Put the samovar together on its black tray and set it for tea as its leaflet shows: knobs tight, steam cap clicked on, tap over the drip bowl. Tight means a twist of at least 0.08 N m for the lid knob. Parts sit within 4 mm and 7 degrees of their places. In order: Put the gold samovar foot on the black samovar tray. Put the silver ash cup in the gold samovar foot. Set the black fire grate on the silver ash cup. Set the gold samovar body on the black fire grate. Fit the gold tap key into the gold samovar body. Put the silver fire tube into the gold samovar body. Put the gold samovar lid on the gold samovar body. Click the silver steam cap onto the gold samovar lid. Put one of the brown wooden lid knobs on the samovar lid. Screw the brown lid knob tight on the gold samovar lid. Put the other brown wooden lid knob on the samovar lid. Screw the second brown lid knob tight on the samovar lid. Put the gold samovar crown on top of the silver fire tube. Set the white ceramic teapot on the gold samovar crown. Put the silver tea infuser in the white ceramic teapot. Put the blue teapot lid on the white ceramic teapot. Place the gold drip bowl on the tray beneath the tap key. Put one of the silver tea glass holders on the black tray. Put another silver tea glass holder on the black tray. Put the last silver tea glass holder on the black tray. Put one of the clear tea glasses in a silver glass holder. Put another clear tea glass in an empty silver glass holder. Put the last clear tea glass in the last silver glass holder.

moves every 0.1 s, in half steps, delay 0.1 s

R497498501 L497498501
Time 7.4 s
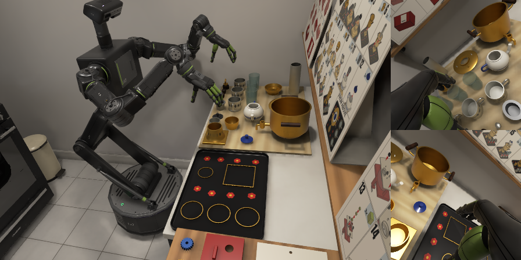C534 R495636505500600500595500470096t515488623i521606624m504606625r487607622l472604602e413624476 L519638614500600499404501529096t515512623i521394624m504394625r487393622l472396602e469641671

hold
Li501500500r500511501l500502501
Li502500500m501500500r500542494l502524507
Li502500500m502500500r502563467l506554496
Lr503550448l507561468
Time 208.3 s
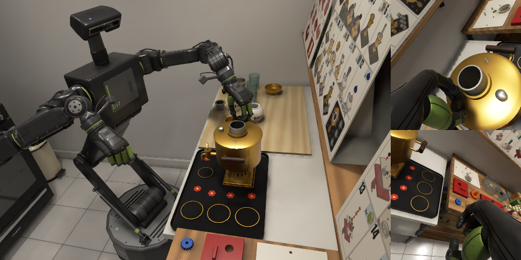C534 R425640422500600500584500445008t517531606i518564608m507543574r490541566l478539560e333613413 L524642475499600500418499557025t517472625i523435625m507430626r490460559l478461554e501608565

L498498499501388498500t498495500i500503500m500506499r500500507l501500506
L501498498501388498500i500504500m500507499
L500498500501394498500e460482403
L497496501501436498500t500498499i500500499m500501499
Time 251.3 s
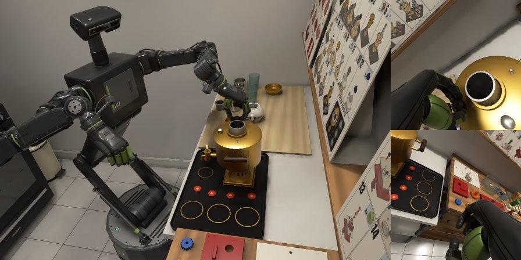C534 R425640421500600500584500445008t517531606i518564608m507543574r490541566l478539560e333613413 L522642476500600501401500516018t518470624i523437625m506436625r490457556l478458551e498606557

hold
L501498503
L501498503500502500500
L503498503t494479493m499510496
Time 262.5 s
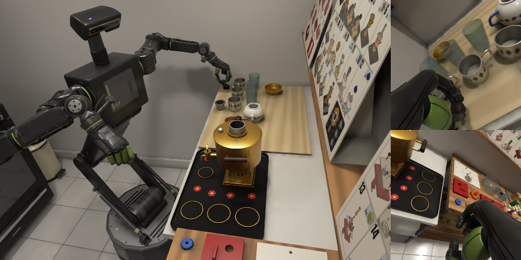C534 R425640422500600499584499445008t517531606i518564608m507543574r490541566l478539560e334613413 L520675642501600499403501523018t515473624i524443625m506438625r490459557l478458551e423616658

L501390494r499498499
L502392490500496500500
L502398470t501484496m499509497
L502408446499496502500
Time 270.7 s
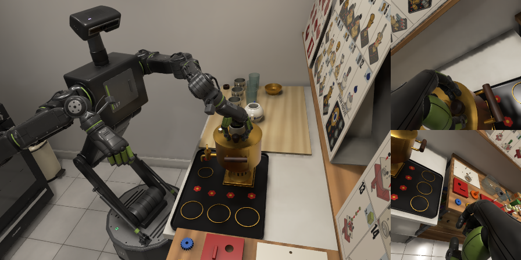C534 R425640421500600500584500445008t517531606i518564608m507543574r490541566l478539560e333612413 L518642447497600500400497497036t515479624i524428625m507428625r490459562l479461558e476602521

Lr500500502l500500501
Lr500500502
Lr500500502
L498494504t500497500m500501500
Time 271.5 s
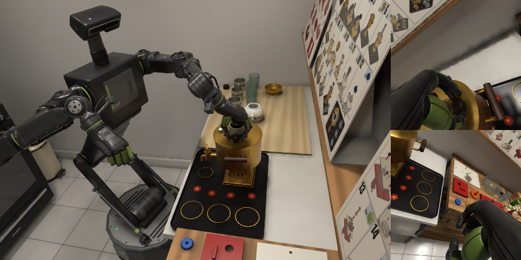C534 R425640421500600500584500445008t517531606i518564608m507543574r490541566l478539560e333612413 L518641447497600500400497497026t515473624i524432625m507432625r490460565l479461558e475602521

Lr500500497l500500497
Lt500494499i500503500m500504500
Lm500503500r500500497l501500497
Lr500500497
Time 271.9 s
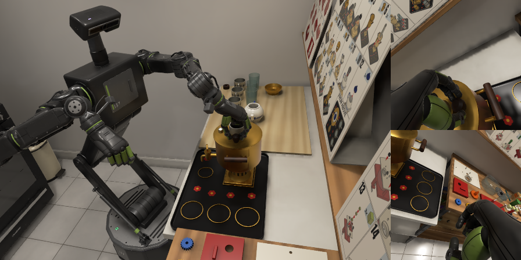C534 R425640421500600500584500445008t517531606i518564608m507543574r490541566l478539560e333612413 L518641447497600500400497497022t515471624i524434625m506433625r490460563l479461556e475602521

Lt500495499i500502500m500503499l500499498
Lt500494499r500499497l500499498
L500498504500520500500t501491498i499504499m500505499
L500500504500554500500t501490498r500499498l500499498
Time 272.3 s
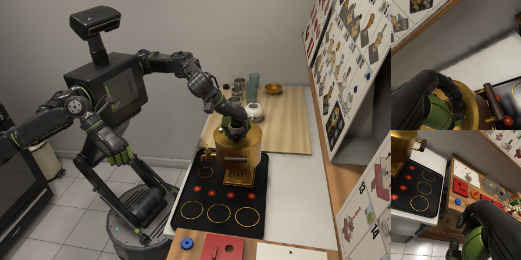C534 R425640421500600500584500445008t517531606i518564608m507543574r490541566l478539560e334612413 L518641446497600501400497499021t515470624i524435625m506434625r490459559l479460554e477602522

L500500504499576502500t501490497i499505499m500506498r500499498
L498500504499584502500
L498502504499586502500t499489497r499499498l500499499
L498502504499586502500
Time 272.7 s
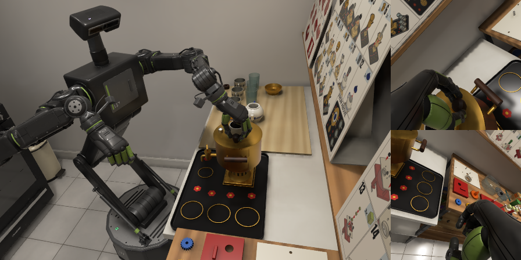C534 R425640422500600500584500445008t517531606i518564608m507543574r490541566l478539560e334612413 L518641447498600502414497551020t516470624i523435625m506435625r490458557l478459552e489605536

L498502504499586502500r499499499
L499500502499586502500
L499500502497566501500
L497500501497534501500
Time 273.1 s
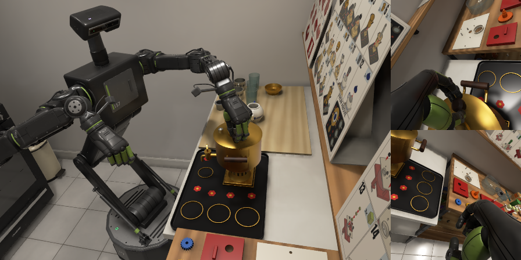C534 R425640421500600500584500445008t517531606i518564608m507543574r490541566l478539560e333612413 L518641447499600504460496591020t516470624i523436625m506435625r489457556l478458551e492609540

hold
hold
hold
L498500504498498499500t500495499i500502500m500503500
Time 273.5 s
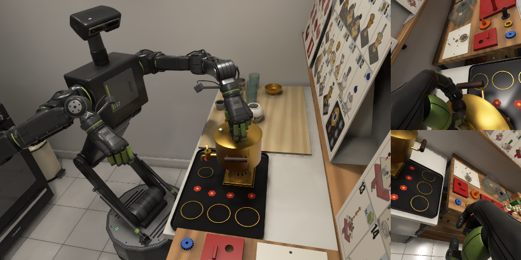C534 R425640421500600500584500445008t517531606i518564608m507543574r490541566l478539560e333612414 L518641447499600503468497595020t515470624i523436625m506435625r489457556l478458551e492610540

L498500504496490498500t501500500i500499500m500501500
L499500502496458498500t500502500i500498500m500498500
L499500502498426499500t500504500i500496500m500496500
L499498502500404500500
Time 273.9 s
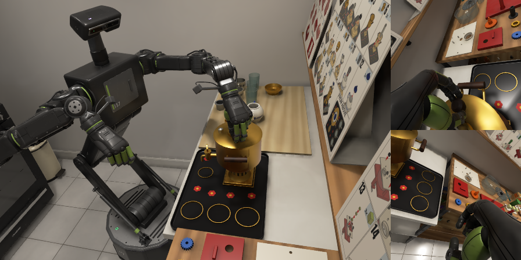C534 R425640421500600500584500445008t517531606i518564608m507543574r490541566l478539560e333612414 L518642447499600501449499586024t515472624i523434625m506433625r489457556l478458551e492609541

L500496500501394498500t500500501i500499500m500501500r500501503l500501503
L500496500501398498500t500495500i500505500m500505500r501502510l501503508
L502496501501408498500i500505500
L504496502501418498500t500495500i500505500m500502500r500501506l501501505
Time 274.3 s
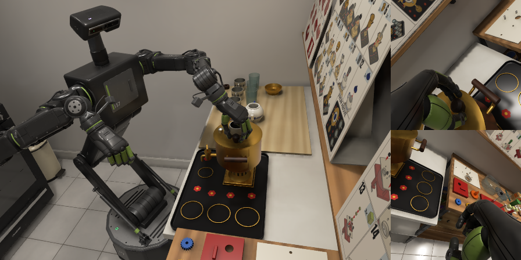C534 R425640421500600500584500445008t517531606i518564608m507543574r490541566l478539560e333612413 L518642446499600500404499530023t515472625i524435625m506433626r490459563l479461557e483605528

L501496503501446498500t501496499i500500499m500501499
L498496504501484498500t502492498i500501499m500503499r500500498l500499498
L499498506500530500500t501494498r500500497
L499498506499568502500r500500497e560502566
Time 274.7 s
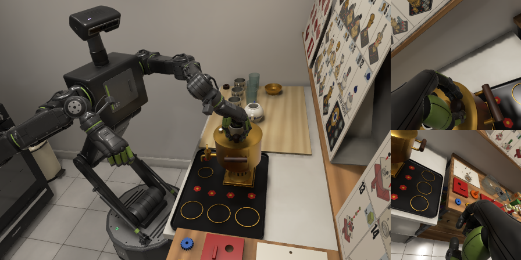C534 R425640421500600500584500445008t517531606i518564608m507543574r490541566l478539560e334612413 L518642446499600500400499503020t516470624i524436625m506433626r490460565l479460558e479605524

L499498508499592502500m500505498r500500497l500500498
L497498507499606502500t499494499i499502500r500500497l500500498
L498498505499606502500r500500497l500499498
L498496504499602502500t498493499l501499498e523512541
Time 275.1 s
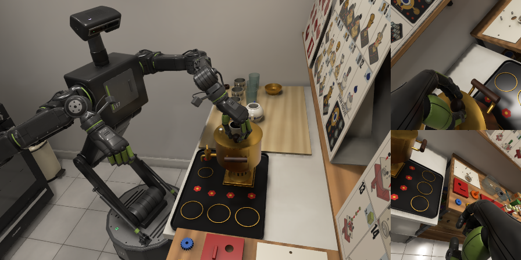C534 R425640422500600500584500445008t517531606i518564608m507543574r490541566l478539560e334612413 L518642446499600501424499565020t517470624i524437625m506434625r490460561l478460555e491608539

L499496502497590501500t499495499m500503499
L501496503498554499500t500498500i500501500m500501500r500500501l500501500
L501496503498512499500t501501500i500498500m500499500l500501501
L499498502500464500500t500503500i500496500m500497500
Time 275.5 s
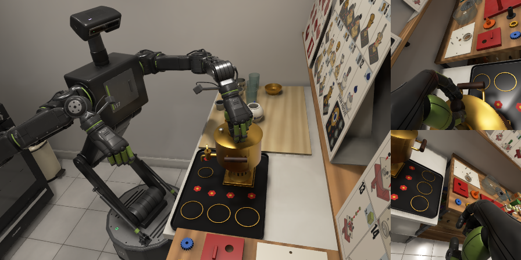C534 R425640421500600500584500445008t517531606i518564608m507543574r490541566l478539560e333613413 L518642446500600501465499594020t516470625i523437625m506434625r490460560l479459554e492610541

L499498502500426500500t500504500i500495500m500495500l500500501
L499498502498406499500
L499496502498394499500t499500500i501500500m500502500r500500504l500501504
L500496500501396498500t499494499i500504500m500506499r500500505l501501504
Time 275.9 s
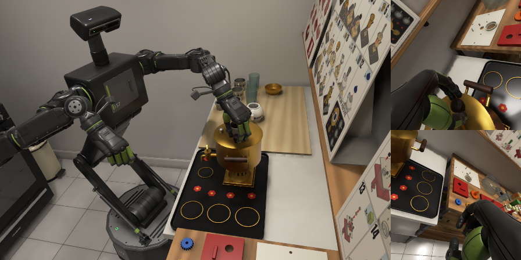C534 R425640421500600500584500445008t517531606i518564608m507543574r490541566l478539560e333613413 L518642446499600500422499562029t516474625i523432625m506429626r490460561l478460556e489606536

L500496500501406498500
L499498502501418498500i500505500m500505500
L498498504501450498500t500498500i500500499m500501500
L498498505502488501500t501494498i500501499m500503498r500500498l500500498
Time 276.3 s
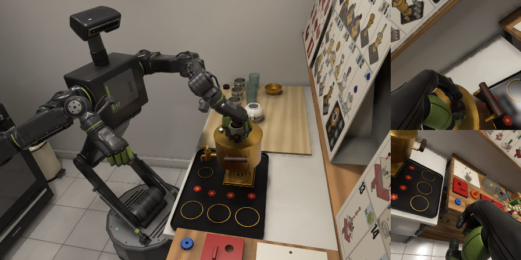C534 R425640421500600500584500445008t517531606i518564608m507543574r490541566l478539560e333613413 L518642446499600500400499507021t515471624i524436625m506433625r490460566l479461559e478604523

L499498506502534501500t501493498r500500497
L499498506500570500500i500503500m500505498l501500497
L499498508499592502500r500500497
L498498505499606502500t499494499r500500497l501499497e555516573
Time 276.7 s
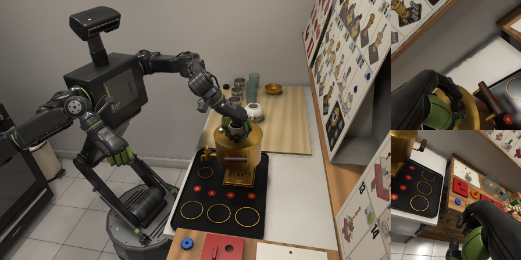C534 R425640421500600500584500445008t517531606i518564608m507543574r490541566l478539560e334613413 L518642446500600501403499525020t517469624i524436625m506433625r490460563l479461557e483605528

L498498505499608502500
L498498504499602502500r500500497l500500498e522512538
L498498504497588501500t499496499i499501500m500503500r500500499l500500499
L499496502497550501500t500499500i500501500m500501500r500500501l500500501
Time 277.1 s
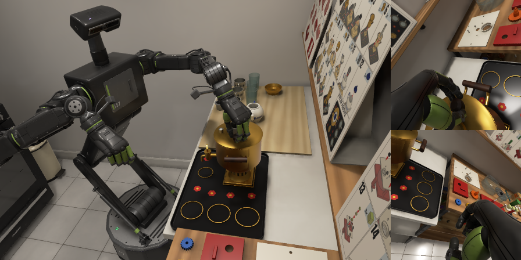C534 R425640422500600500584500445008t517531606i518564608m507543574r490541566l478539560e333612413 L518642447500600502453498589019t517470624i524437625m506434625r490460559l479460554e492609541

L501498503497508501500t500501500i500499500m500499500
L499498502500460500500t500503500i500496500m500496500
L499498502500424500500t500503500i500495500m500495500
L499498502501402498500
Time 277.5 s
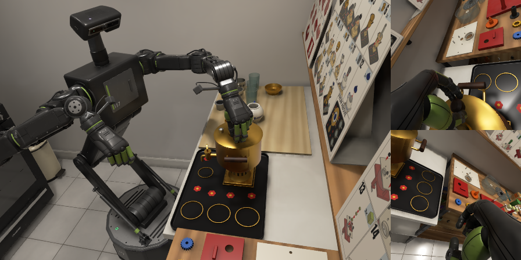C534 R425640421500600500584500445008t517531606i518564608m507543574r490541566l478539560e333612414 L518642447499600501454499589023t517472625i524435625m507432625r491460561l479460555e492609541

L499498502501394498500t498497500i500502500m500503500r500500505l500501504
L500496500499398497500t498494500i500505500m500505500
L500496500499408497500m500505500
L501496503501420498500t500499500i500504500m500505500
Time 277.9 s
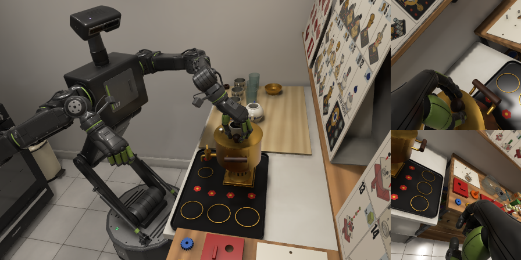C534 R425640421500600500584500445008t517531606i518564608m507543574r490541566l478539560e333612413 L518642446499600500404499527022t515470625i524436625m507432626r491460565l479461559e482604527

L498496504500452500500t501495499i500501500m500502499
L498498504500492500500t502491497i499502499m500503498r500500497l500499498
L499498506500538500500i499501499l501500497
L499498506500574500500t501491497i499503499m499506498l501500497
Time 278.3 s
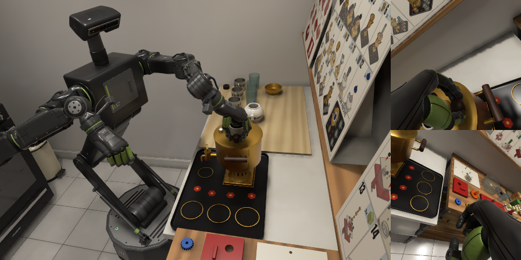C534 R425640421500600500584500445008t517531606i518564608m507543574r490541566l478539560e334612413 L518642446499600500400499505020t515469624i524437625m507432625r491460564l479461558e480604525

L499498506499594502500t500492498i500504499r500500497l501499498
L498498505501606503500t499492498l500500498e550516570
L498496505500608500500r499500497l500500498
L498496504497602501500e522512538
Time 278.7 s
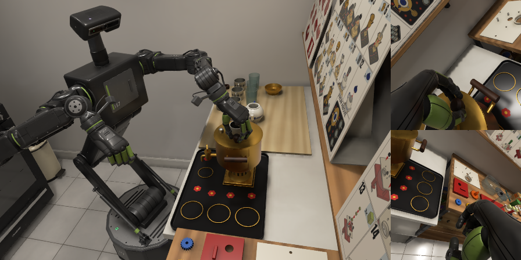C534 R425640422500600500584500445008t517531606i518564608m507543574r490541566l478539560e333613413 L518642446499600502427498568019t517469624i524437625m506433625r491460561l479461555e491608539

L498496504497586501500t498492498r500499498l500499498
L499496502497548501500
L499496502497516501500
L499496502t498493499i499502500m501503500r499499499l500499499
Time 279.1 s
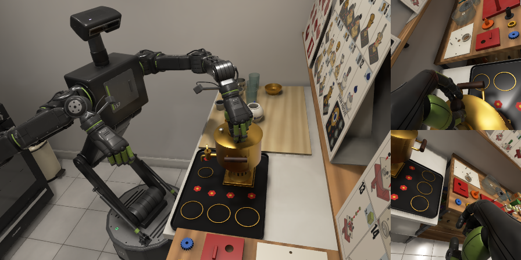C534 R425640422500600500584500445008t517531606i518564608m507543574r490541566l478539560e333613413 L518642447500600501466499594019t516469624i524438625m506434625r490459559l479460553e492609541

Lt498494499r499499500l500499500
L499496502500500500500l500500501
L501498503i500501499
Lt499497499i500501499m500501499
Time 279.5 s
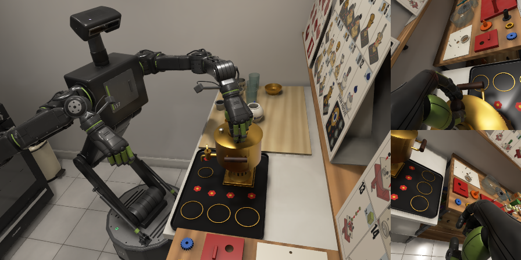C534 R425640421500600500584500445008t517531606i518564608m507543574r490541566l478539560e333613413 L518642446500600501467499595019t515470625i524437625m507433626r490458558l478459553e492609541

L500498504500496500500t500501500i500499500m500499500l500500499
L500498504500468500500t500503500i500497501m500497500
L498498504500434500500t500504500i500495500m500495500
L499498502501410498500t500506500i500493500m500494500r500500502l500500502
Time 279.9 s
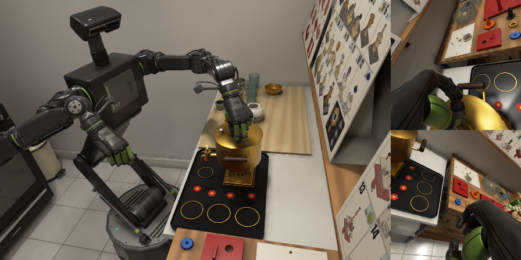C534 R425640421500600500584500445008t517531606i518564608m507543574r490541566l478539560e333613413 L518642446499600501459499591023t515471625i524436625m507432626r490458559l478459553e492609541

L499496502501398498500m500498500l500500502
L499496502501396498500t500493499i500504500m500506499r500501507l501502507
L499496502501402498500t500492499i500505500m500512499
L500496500501412498500i500505500m500506500l501501504
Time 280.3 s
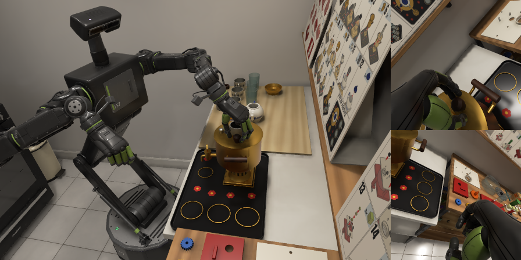C534 R425640421500600500584500445008t517531606i518564608m507543574r490541566l478539560e333613413 L518642446499600500409499542030t515475625i524431625m507429626r490459562l478460556e487604533

L499496502500438500500t500499500i500501500m500500499
Lt501494498i499502499m499501498r500500499l500499499
L498498505500520500500t501492498r500500497l501500497
L499500506500562500500t501494498i500503499m500503499l501500497
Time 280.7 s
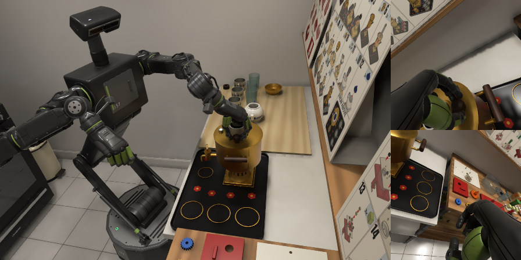C534 R425640421500600500584500445008t517531606i518564608m507543574r490541566l478539560e334613413 L518641446499600500400499499022t515471624i524435625m506433625r490459566l479461559e476603521

L499498508499588502500t500496499r500500497
L499498506499604502500t500495499r500500497l500500498
L498498504499608502500t499494499l500500498e543520561
L498498504499604502500m500503499r500500497l500499498
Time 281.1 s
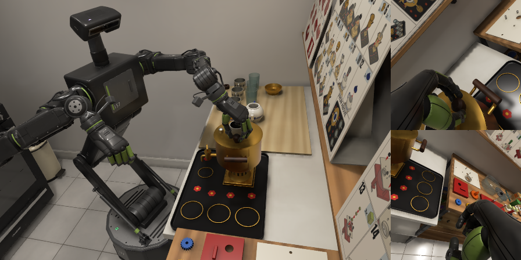C534 R425640422500600500584500445008t517531606i518564608m507543574r490541566l478539560e334613413 L518642447499600501422499562021t516470624i524435625m506433625r490459561l479461556e491607538

L498498504497594501500t499495499
L499498502497562501500t500498500i500501500m500501500r500499500
L499498502498522499500t500501500i500499500m500499500r500500502l500501501
L499498502500472500500t500503500i500497500m500497500
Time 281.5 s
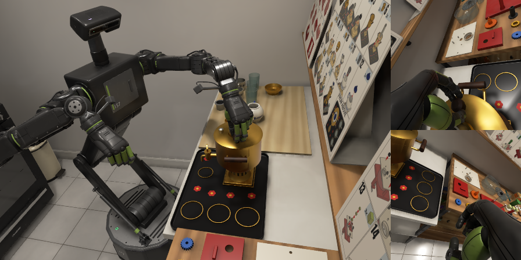C534 R425640421500600500584500445008t517531606i518564608m507543574r490541566l478539560e333613413 L518642447500600501466499594022t516471625i524435625m506433625r490459560l479460554e492611541

L499498502500432500500t500503500i500496500m500496500
L499498502500408500500m500498500
L499498502499394497500t500503500r500500501l501500502
L499496502499394497500t499494500i499504500m500504500r500500505l501500504
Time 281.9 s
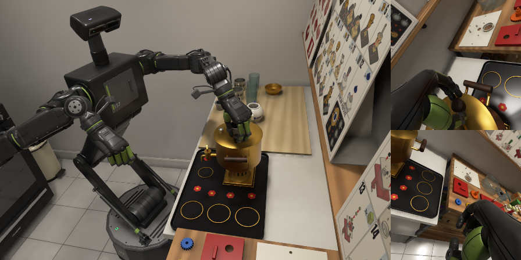C534 R425640421500600500584500445008t517531606i518564608m507543574r490541566l478539560e333613413 L518642447499600501424498565028t516474625i524432625m507430625r490460562l478461555e489607536

L499496502501406498500t499494500
L499496502501414498500i500504500m500504500r500500503
L499498502501442498500t500500499m500499500
L498498504500478500500t501494498m500501499r500500499
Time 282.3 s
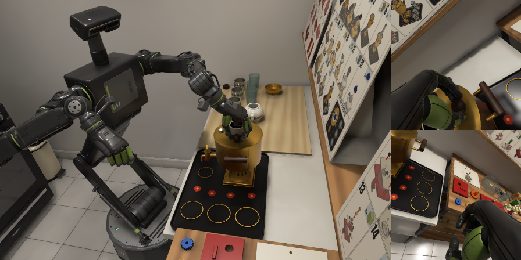C534 R425640421500600500584500445008t517531606i518564608m507543574r490541566l478539560e334613413 L518642446499600500400499503022t514471625i524435625m507433625r490460566l479461559e477605522

L499498506502524501500t502491498i499502500m500504499r500500497l500500498
L501498507502566501500i499502499e556504560
L499498506499592502500t500493499r500500497l501500497
L498500505499604502500r500500497
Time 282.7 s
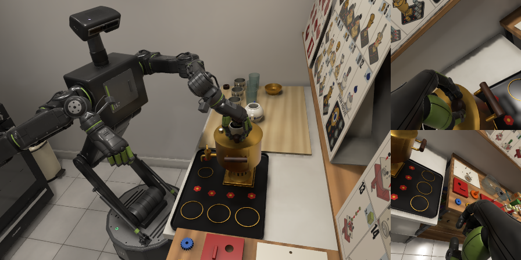C534 R425640421500600500584499445008t517531606i518564608m507543574r490541566l478539560e334612413 L518642446499600501405499530020t516469624i524435625m507433625r490460564l479461557e486606532

L498498504499606502500i500503499r500500497l501499497e540522557
L498498504499604502500r500500497e525510542
L498498504497594501500t499495499m500503499
L499498502497558501500t500498500i500501500m500501500r500500501l500501501
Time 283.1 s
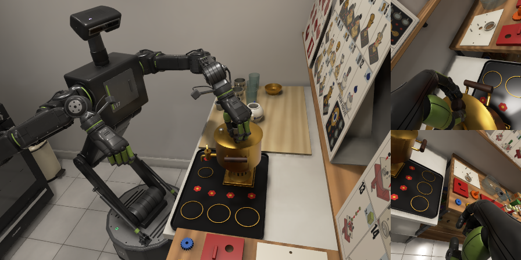C534 R425640422500600500584500445008t517531606i518564608m507543574r490541566l478539560e333613413 L518642447500600502451498587020t516469625i524435625m507433625r490460560l479460554e492609541

L499498502497516501500t500501500i500499500m500499500e501498498
L499498502498468499500t500502500i500496500m500497500
L499498502500428500500t500504499i500494500m500495500e492492492
L499498502500406500500i500496500m500497500
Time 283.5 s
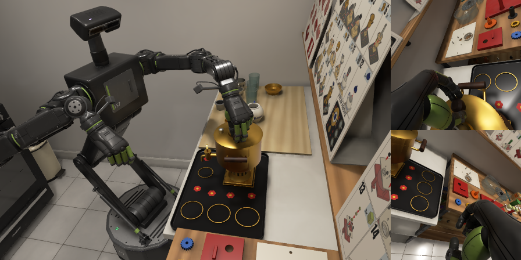C534 R425640421500600500584500445008t517531606i518564608m507543574r490541566l478539560e333613413 L518642447500600501450499587025t516472625i524433625m507431625r490460561l479461555e492608540

L497498501501396498500t500504500i500499500m500500499r500500501l500500501
L499496502501394498500t499495500i500503501m500505500r500500505l500500504
L500496500499404497500t499495500i500508500
L501498503501416498500t499494500i500504500m500504500
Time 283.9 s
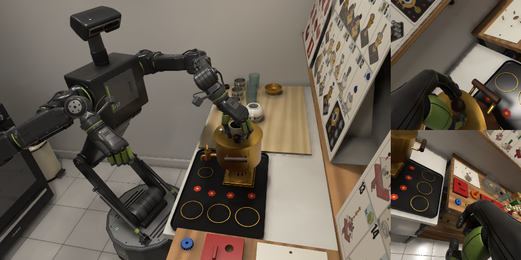C534 R425640421500600500584500445008t517531606i518564608m507543574r490541566l478539560e333613413 L518642446499600500405499531026t515472625i524432625m507431625r490460564l479462558e483605528

L500496504501446498500t500500499i500503500m500501500
L498496505501482498500t501496499i499500500m500502499r500500499l500499500
L499498506500528500500t501494498i499502499m500503498r500500497l500499498
L499498506502568501500t501495499i499501499m500503499l501500497
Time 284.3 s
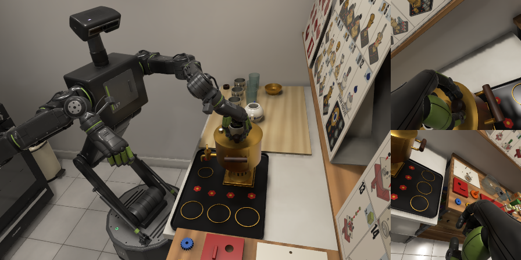C534 R425640421500600500584500445008t517531606i518564608m507543574r490541566l478539560e334613413 L518642446499600500400499502022t515470624i524435626m507432625r490460566l479461559e479605524

L499498506500594500500i500502499r500500497l501500497e565506575
L498498505499606502500t499495499m500503500r500500497
L498498505499608502500t499494499i500503500m500503499r500500497l500499498
L498498504499602502500r500500497l500499498e524516539
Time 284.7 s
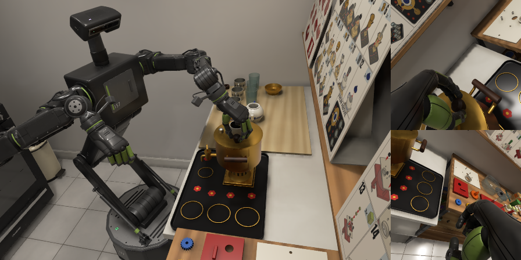C534 R425640422500600500584500445008t517531606i518564608m507543574r490541566l478539560e334613413 L518642447499600501424499565021t516469624i524435625m507433625r490460562l479461556e491608539

L499498502497592501500m500504499l500499498
L499496502497558501500r499499498l500499498
Lt499494498
hold
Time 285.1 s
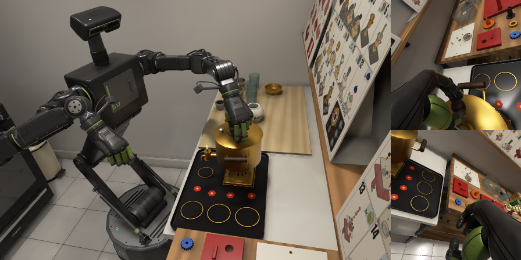C534 R425640421500600500584500445008t517531606i518564608m507543574r490541566l478539560e333613413 L518642447500600501466499594020t516470624i524436625m507433625r490460559l479459553e492610541

Lr500499499
Lt499495499i500501500m500502499
Lt500498500m500501500
L499498502500490500500t500501500i500499500m500499500r500501501
L499498502500458500500t500503500i500496500m500497500e497484501
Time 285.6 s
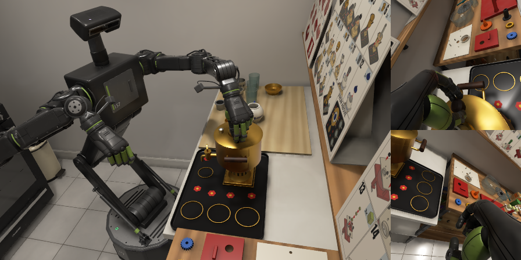C534 R425640421500600500584500445008t517531606i518564608m507543574r490541566l478539560e333613413 L518642447499600501465499594022t516471625i524436625m507433626r490459558l479459553e492610541

L498498504501426498500t500504500i500495500m500495500e492486492
L499498502501406498500
L498498499500394500500t499500500i500499500m500502500r500500504l500501504
L500496500501396498500t499494500i500505500m500506500r500500507l500502507
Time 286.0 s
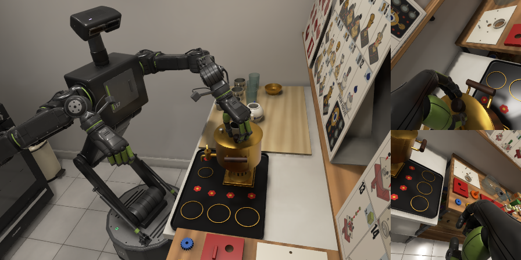C534 R425640422500600500584500445008t517531606i518564608m507543574r490541566l478539560e333613413 L518642446498600501416498554029t516475625i524432625m507429626r490460560l479459554e488606535

L497496501501406498500
L499498502501418498500t500495500i500506500m500506500
L498498504501448498500t501497499i499501500m500503499
L498498505501488498500t501494498i499501499m499504498r500500497l501499498
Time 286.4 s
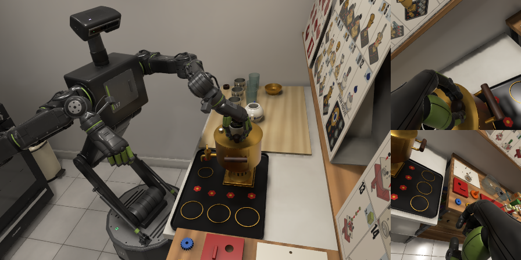C534 R425640421500600500584500445008t517531606i518564608m507543574r490541566l478539560e334613413 L518642446499600500400499500021t515471625i524437626m507433626r490460566l478461560e476604521

L498498505500534500500t501495498m499503498
L499498508499572502500t500496499i500500499r500500497l501500497e564504563
L499498508499592502500r500500497l500500498e564506577
L498498505499604502500i500501500l500500498
